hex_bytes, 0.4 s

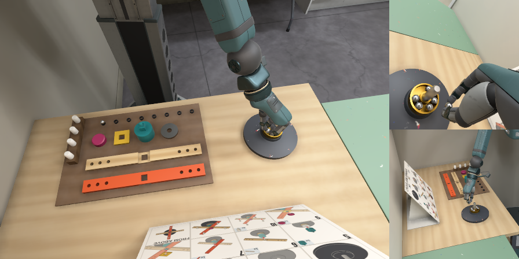R 191 522 309, 0 100 0, 75 0 -67, 2, tips 15 35 124, 16 59 125, 6 44 63. Base. Camera 605, -4 86 52, 100 5 0

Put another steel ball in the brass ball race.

8B98398DC8038027B9FFF800800800800800800800800800800800800
